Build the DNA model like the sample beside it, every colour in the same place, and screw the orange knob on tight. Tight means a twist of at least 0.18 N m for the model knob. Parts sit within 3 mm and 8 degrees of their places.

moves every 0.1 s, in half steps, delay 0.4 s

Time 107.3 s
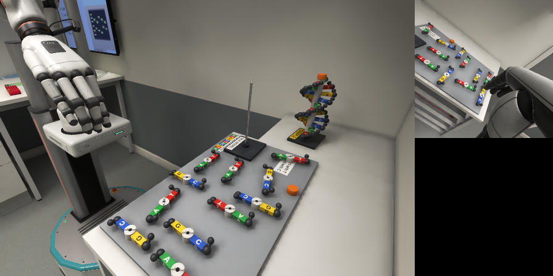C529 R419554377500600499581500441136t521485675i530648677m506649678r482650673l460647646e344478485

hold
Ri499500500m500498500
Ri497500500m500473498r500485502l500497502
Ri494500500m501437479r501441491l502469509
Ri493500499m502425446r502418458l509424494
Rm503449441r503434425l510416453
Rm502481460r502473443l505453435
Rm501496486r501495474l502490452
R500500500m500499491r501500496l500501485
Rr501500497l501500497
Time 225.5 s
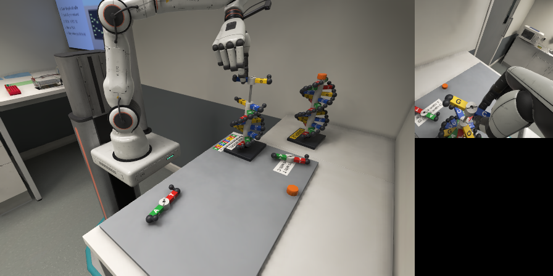C529 R530544435523597490465498407003t522548676i523582678m509564589r486561580l469559572e422497453

R496550499498500498500
R496532499499500496500
R494516499
R496508499500502498500
R497504497
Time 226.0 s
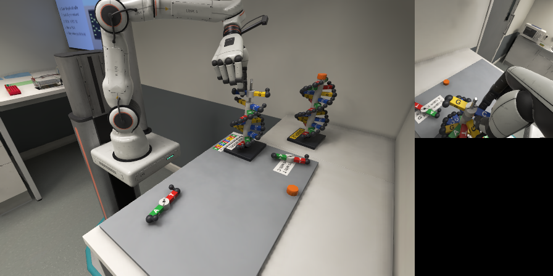C529 R530556435524596489465498406003t522548676i523581678m509564589r486561580l469559572e420497453

hold
hold
R498500500t502513497i502488496
Rt501505499i501495499
Rt500499500i500501500
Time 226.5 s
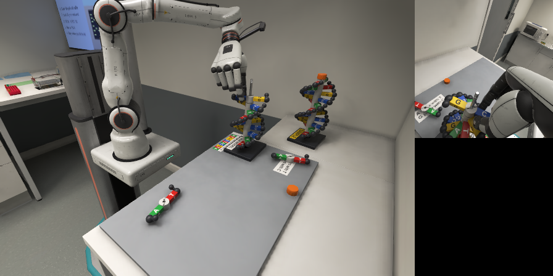C529 R530560435527596488464498407003t522548676i523581678m509564589r486561580l469559572e419497453

R497496497
R498488498t500499500i499502500
R498478498t500498500i499502500
R498464500t500495500i499506500m500500502r500499501l500499501
R493454494500496500500t500489500i499512500m500499507r500497504l501498505
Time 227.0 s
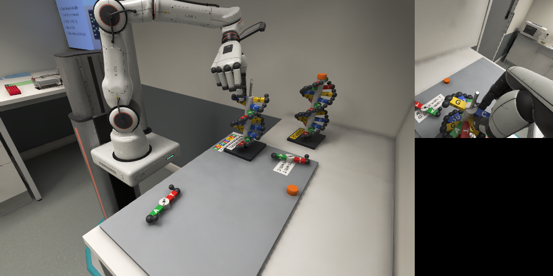C529 R530560435527596488464498407006t522546676i523583678m509564589r486561580l469559572e419497453

R470452467500476502500t500487500i499515500m500499505r500496506l500498504
R447456433502458502500t500492500m500499509r500498508l501498508
R436470408502448502500m500501506
R442488401502448502500i500502500m500501505r500500503l500500504
R452504403500454500500m500500503r500500503l501500503
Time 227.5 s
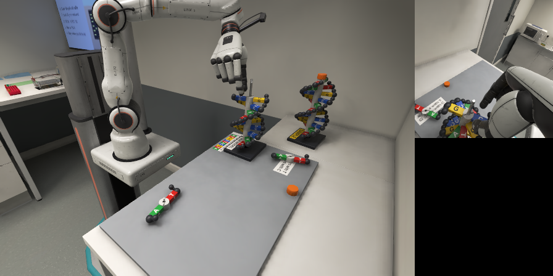C529 R529552434527596489467498405019t522537676i522593678m509563594r486559583l469557575e418497452

R460514409498460500500m499500503r500500503l501500502
R464522412498464500500m499500503r500500503
R468530413498468500500r500500502l500500501
R469534415498472500500m500499502
R471538416498474500500
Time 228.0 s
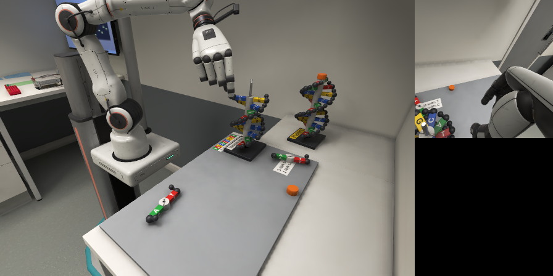C529 R514548411526597503513500401029t521532676i522601678m509562602r486557591l470556583e389500454

R473542418496476499500
R474546423496478499500
R472548424498478500500
R471550428498478500500
R470552430498480500500
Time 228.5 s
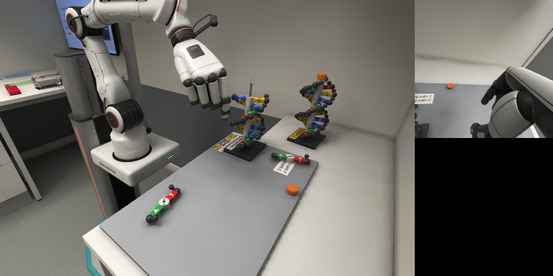C529 R505557389522597511542501409029t521532676i522602678m509561605r486557593l469556585e387502468

R466554433498480500500
R461556434498480500500
R456558439498480500500
R451560442498480500500
R441564444498478500500
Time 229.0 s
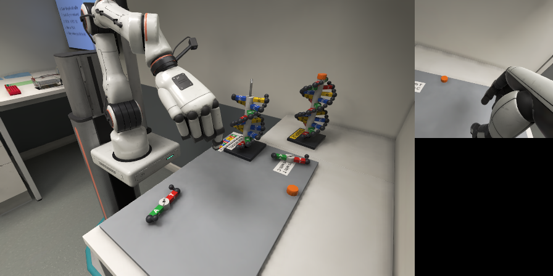C529 R497570370518597515561501420029t522532676i522602678m509561605r486557593l469556585e401499468

R431566450498474500500
R417564457498472500500
R415558469498474502500
R426542482500480502500
R448526493500486502500
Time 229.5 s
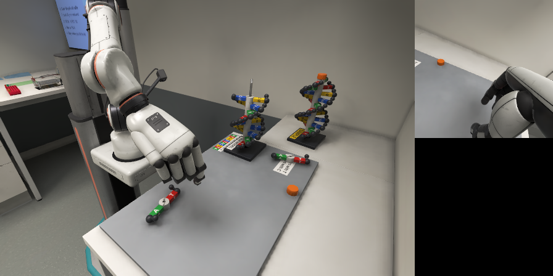C529 R483587355515597518576500435029t522532676i522602678m509561605r486557593l470556585e412497456

R474512496500492502500
R492504500
hold
hold
hold
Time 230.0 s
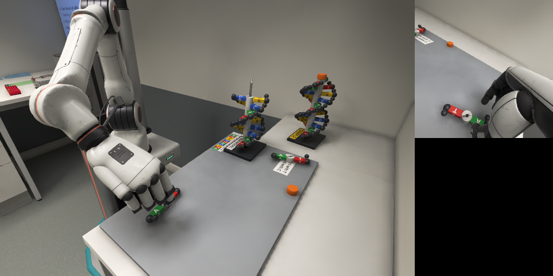C529 R465599349512597520587499450029t522532676i522602678m509561605r486557593l469556585e414497443

hold
R501500504
hold
hold
hold
R502520502t500503500i500496500
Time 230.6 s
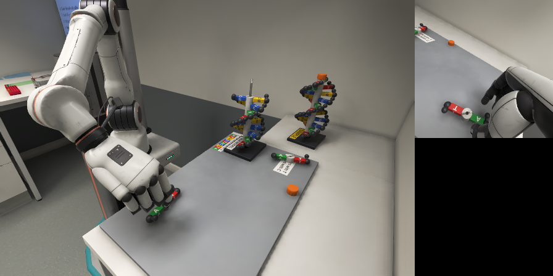C529 R464599349511597520587500451029t522532676i522602678m509561605r486557593l470556585e414497442

R501540504t500504500i500494500
R502544502t500504500
R500534500t500504500i500494499
R500526502i499494499
R498516502498500500500t499503500i499495500
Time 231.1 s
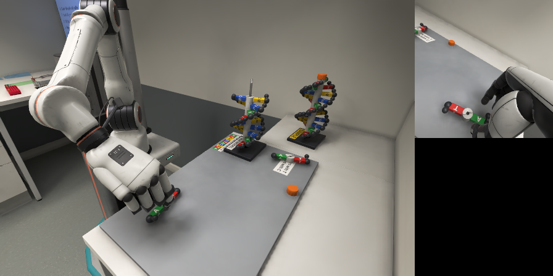C529 R465601349511597520587500451028t522532676i522601678m509561605r486557593l469556585e415497442

Rt500504500
Rt500504500i500496500
Rt500504500i501495500
Rt500504500i501495500
Rt500504500i501495500
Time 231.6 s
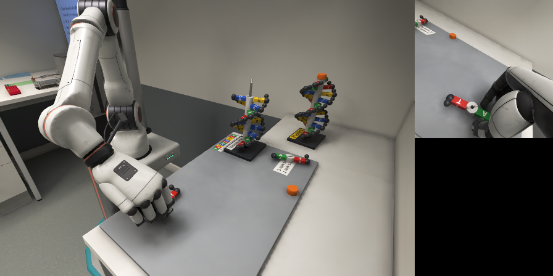C529 R465610350511597520587500451018t522538676i521592678m509561605r486557593l470556585e415498438

Rt500504500i501495500
Rt500504500i501495500
R500500500t500504500i500495500
Rt500503499i500496498
R500492502t501510497i501490496m500500496r500500497l501500497
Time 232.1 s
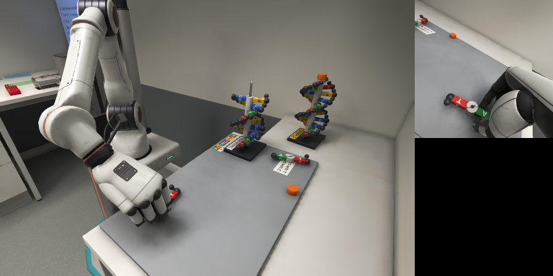C529 R465610350511597520587500451008t522545676i523586678m509561605r486557593l470556585e415498438

R500482502t501516495i502485494r500500496
R500460500t501517495i502484495m500500495r500500496l501501496
R507442504m500500495r500500496l501501496
R538430521500506500500t502517495r500500496
R571428540500512502500i503484494m500500496r500501496l500501497
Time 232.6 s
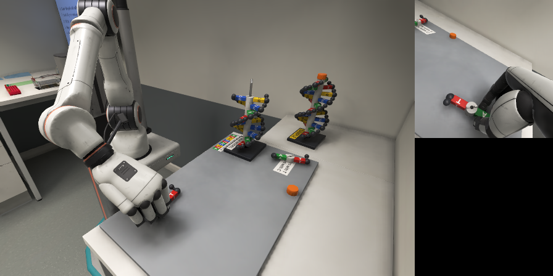C529 R465610350511597520587500451004t522547677i523582678m509562604r486557593l470556584e415498438

R587426552500514502500t503517495m500500496r500501496l500501497
R588426558500514500500
R581426561500516498500m500500496r499501496l500501497
R576422566500516498500
R570422571500516498500m500501496r500501497l500501497
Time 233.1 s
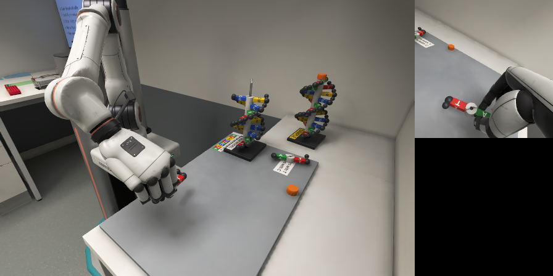C529 R473595354511598519585500447003t521548676i523581678m509562597r486557586l470557578e414497449

R566422572500516498500r500502498
R563418577502516498500
R557420578502518498500
R551422583502518498500
R549422586500518498500
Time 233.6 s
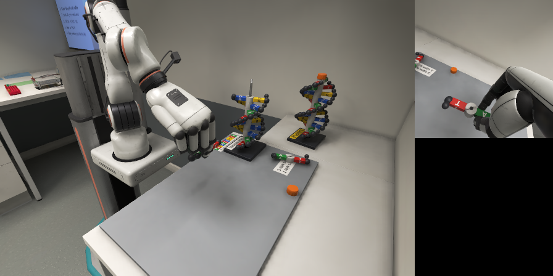C529 R495574370513598517576501435003t521547676i523581678m509563591r486559581l469559573e406498464

R544422589502520498500
R541424593502522500500
R539430593502524500500
R539436594502524500500
R539444594502526500500
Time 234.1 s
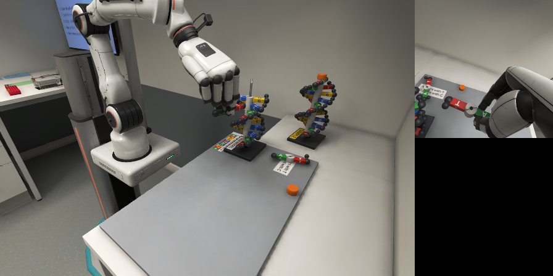C529 R512552392517598513564500423003t521547676i523581678m509563590r486560579l469559572e393500466

R541450595504528501500
R536464580504526501500
R530476560503522503500
R519488535503512503500
R508498512
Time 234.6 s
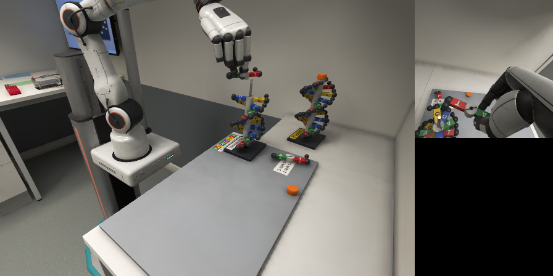C529 R523533417521597508544498410003t521547676i523581678m509563590r486560579l469559572e393499455

hold
R497502495502500500500
Rt504517495i502485495m500501499r499501500
hold
R497518497502502498500
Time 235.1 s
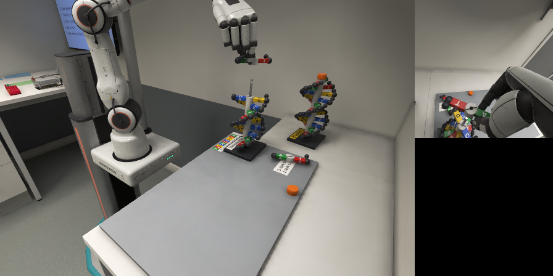C529 R531527431522597506529499404003t521547676i523581678m509563590r486560579l469559572e404497451

R495544495505504497500
R497550495
R498538498500502500500
R498524500
R498518500500500502500
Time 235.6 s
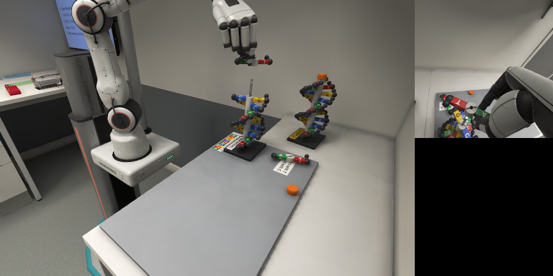C529 R530529431522597507528500404004t522548676i523581678m509564589r485561580l469559572e404497451

R498516498
R498514498
R498508498
hold
hold
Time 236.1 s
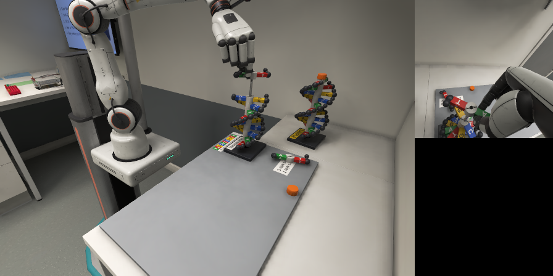C529 R530538430522597508526501404004t522548676i523581678m509564589r485561580l469559572e401498451

R498500500
hold
R498500500498498502500
R498500498495496503500
R498504500495496503500
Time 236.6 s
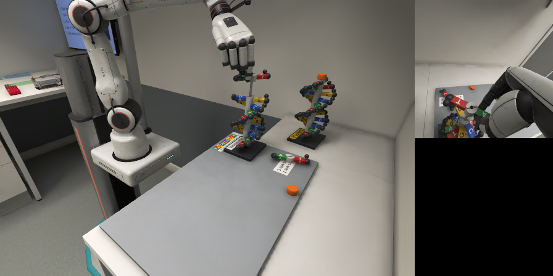C529 R530541430522597508527502404004t522548676i523581678m509564589r485561580l469559572e401498451

R498510500
R498514498500500498500
R497514497
R496508499
hold
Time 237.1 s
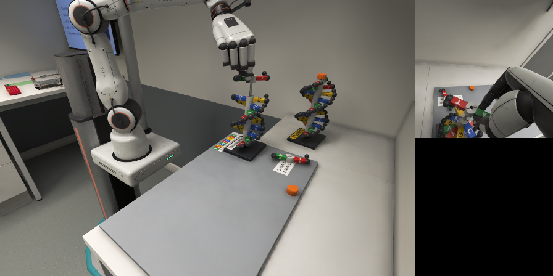C529 R530541430520598505529500404004t522548676i523581678m509564589r485561580l469559572e401498451

R498500498
hold
hold
hold
hold
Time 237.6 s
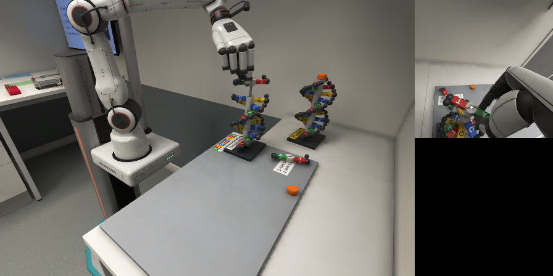C529 R530544430521598506529499404004t522548676i523581678m509564589r485561580l469559572e400498451

R497498495
hold
hold
R497514497498500498500
R497528497
R497532497500500498500
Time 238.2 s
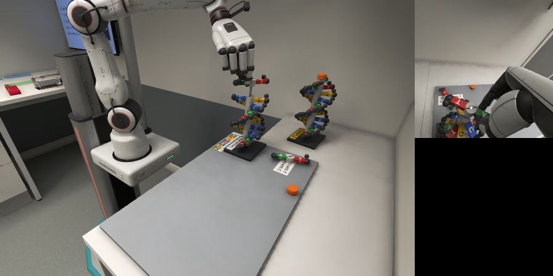C529 R530544430521598506529500404004t522548676i523581678m509564589r485561580l469559572e400498451

R497526497t501517495
R497522497501500496500
R497522497
R497516497
R497510497500500498500
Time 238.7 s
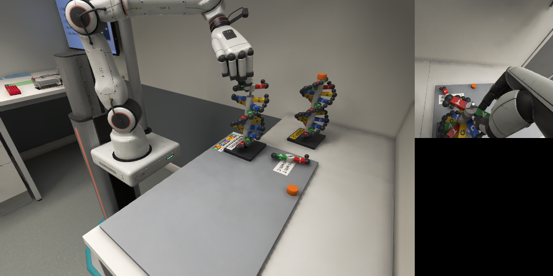C529 R530550430522597506529499404004t522548676i523581678m509564589r485561580l469559572e399498450

hold
hold
R497502497
hold
Rt502513496i501488496
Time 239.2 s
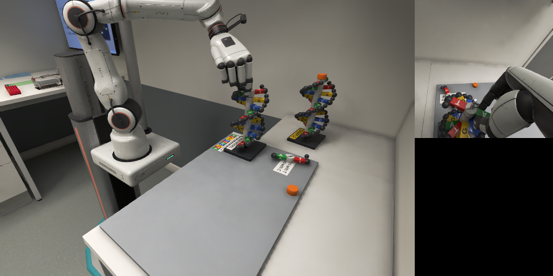C529 R530554430525597506529499404004t521548676i523581678m509564589r485561580l469559572e397498450

Rt501504499i501496499
R497502497t500499500i500501500
R497500497t500499500i500501500
R498496500t500499500i500502500
R498488500t500498500i500502500
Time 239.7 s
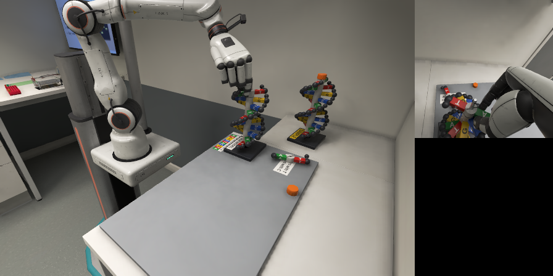C529 R530554430525597506529498404004t521547676i523581678m509564589r485561580l469559572e397498450

R498480500t500495500i499507500m500499502r500499502l500499502
R498466498t500490500i499513500m500501505r501496505
R498452498500496502500t500487500i499515500m500499507r500498508l501497507
R499440487499478504500t500492500m500498511r500499506l501499504
R503434476498458508500i499505500r500500503l502497505
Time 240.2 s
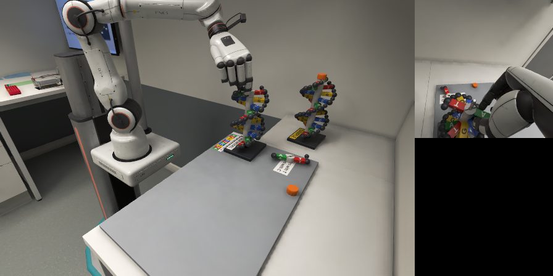C529 R530553430525597506529498404009t521544677i523584678m509564589r485561580l469559572e397498450

R514444466496446507500m500500503r500500503l501498504
R528464465497444505500m500500503r500500503
R540482466497444503500r500500503l500500502
R547494465495446503500r500500503l501500502
R550506466496446501500m500500502r500500503l501501502
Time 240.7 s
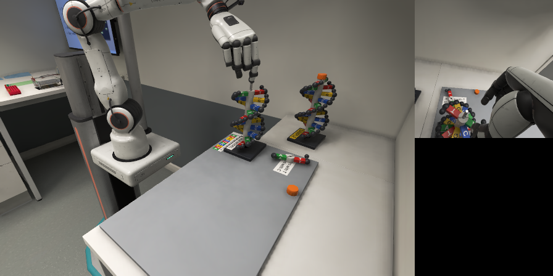C529 R530538427518598509549499413029t521532677i522601678m509562602r486557588l470555580e396498452

R552516468496448499500l500501502
R556524469496448499500
R560532470496446499500
R563542473498444500500
R563550475498444498500
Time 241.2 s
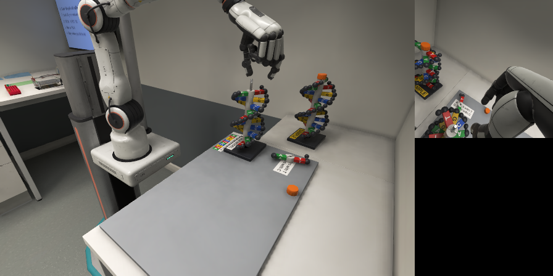C529 R541536418506599512586501450029t521532677i521601678m509562605r486557593l470555584e408497453

R562558477498444498500
R560564480498444498500
R556572486498444498500
R552576487499442496500
R547582492499442496500
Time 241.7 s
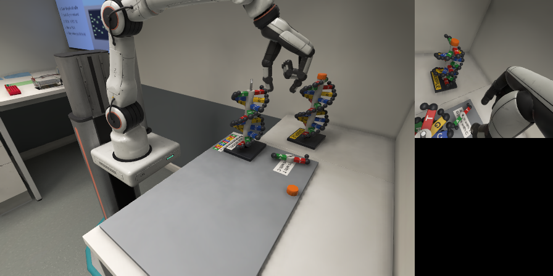C529 R558547410499600509600501500029t521532677i521601678m509562605r486557594l470555585e431499443

R542586495498442498500
R537590500498442498500
R530592503499444496500
R521596509501444496500
R514596511500446498500
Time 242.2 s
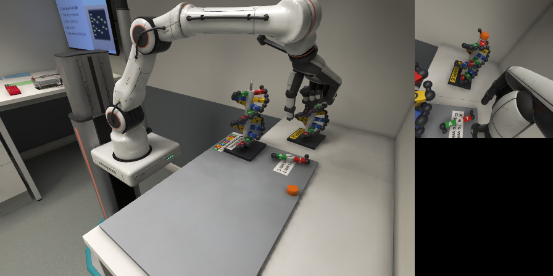C529 R572567406496600505585501553029t521532677i521601678m509562605r486557594l470555585e456511429

R508586512500452498500
R502568511500462498500
R496534507500480500500
R497510503500494500500
hold
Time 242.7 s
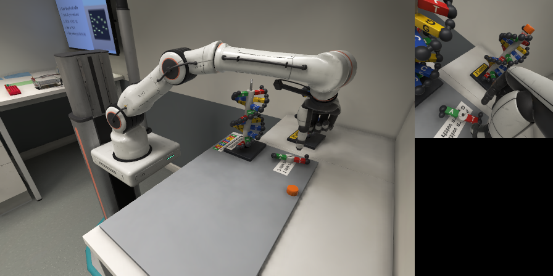C529 R580593408496600502546500589029t521532677i521601678m509562605r486557594l470555585e477532420

hold
R498516498t500503500i500496500
R501532496t500505500i500494500
R501540496t500505500i500494500
R498536498t500504500i500494500
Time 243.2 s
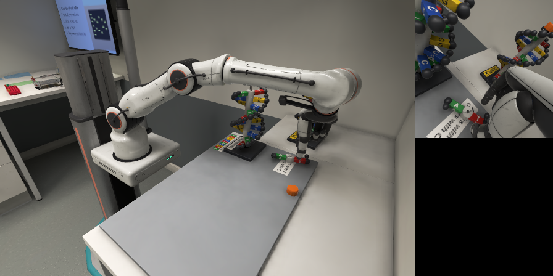C529 R580600409497600501534500594029t521532677i521601678m509562605r486557594l470555585e482540419

R498526500t500504500i500494500
R498514502t500504500i500493500
Rt500504500i500493500
R496498499t500504500i501493500
Rt500504500i501493500
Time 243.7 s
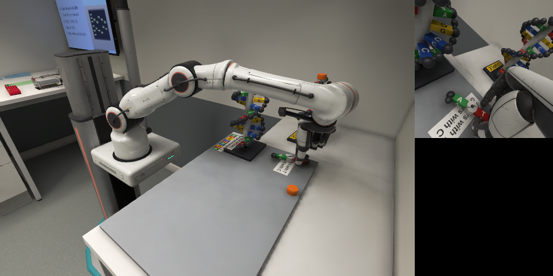C529 R581609408496600501534500594019t521538677i522594679m509562605r486557594l470555585e483541419

Rt500504500i501493500
Rt500505500i501493500
Rt500501500i500497499
Rt500507498i501491497m500500498r500500498l501500498
Rt501514495i502486494m500499495r500500496l501501496
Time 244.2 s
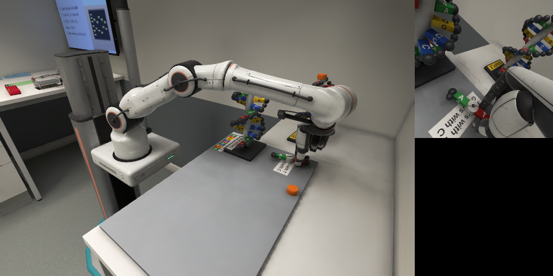C529 R581610408497600501534500594007t522544677i523583679m509562605r486557594l470555585e483541419

Rt502519494i503482493r500500496
Rt502518495m500500495r500500496l501501496
Rm500500495r500500496l501501497
R496496501m500500496r500500496l501501497
Rt503518495m500500496r500501496l500501497
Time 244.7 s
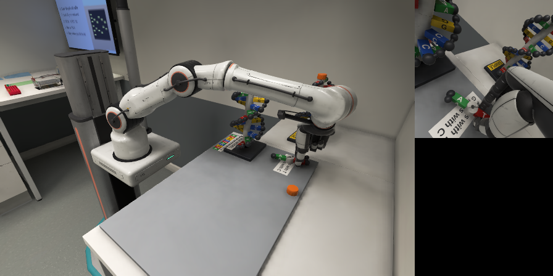C529 R581610408497600501534500594004t521545676i523579678m509561602r486557591l470556582e483541419

Rm500500496r500501496l500500497
Rm500500496r500501496l500501497
Rm500501496r499501496l500501497
R498494500
R498486502m500502498r499502498l500501498
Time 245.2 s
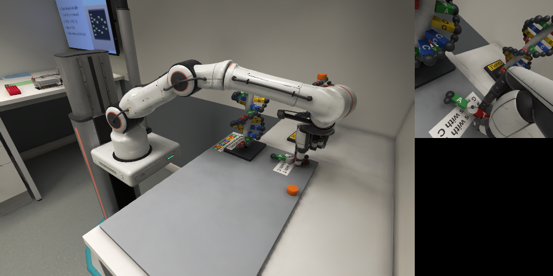C529 R580610409497600501534500594003t521546676i523579678m509562595r486558585l470558576e483540419

R498470502
R496450499
R497426503500512500500
R500406510500536500500
R497392516500552500500
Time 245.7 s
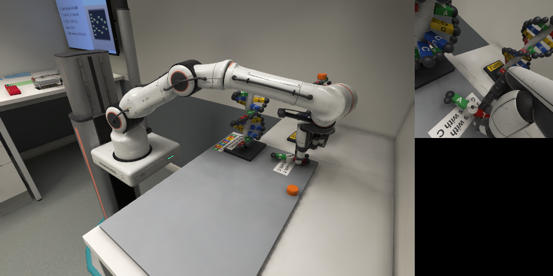C529 R580608409497600501534500594004t521546676i523579678m510564590r486560580l469559572e483540419

R492394519500556500500
R486400517498558500500
R480402518498560500500
R471400518498560498500
R466406517498556498500
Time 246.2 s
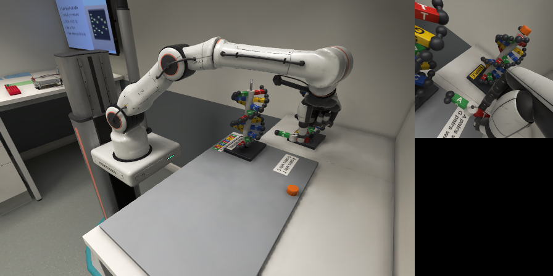C529 R580586411496600502559500581005t521546676i523579678m510564590r485560580l469560572e475529422

R457406517498556498500
R449410517498558500500
R438412519500558500500
R430418520500558500500
R422424518498558502500
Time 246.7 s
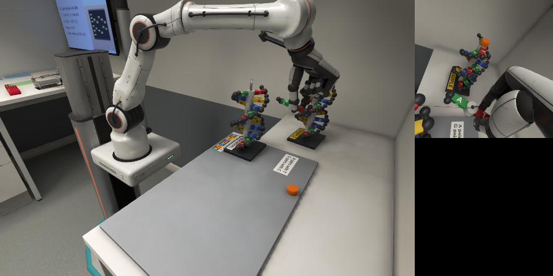C529 R574560416498600503593501538005t521546676i523579678m510564590r485560580l469560572e454509434

R412430518498556502500
R404436520498556502500
R399446521499558504500t504518495i503483494m500500499r500501499
R408460517499552504500
R426474512499540504500
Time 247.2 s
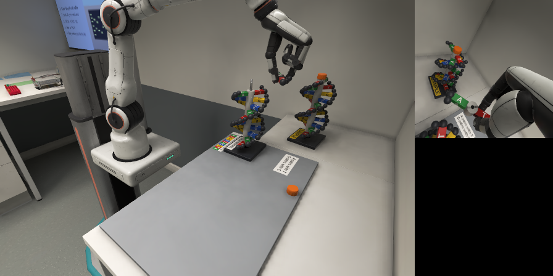C529 R557539422501600504599500483005t521546676i523579678m510564590r485560580l469560572e429498447

R451486508499526506500
hold
hold
R500502498
hold
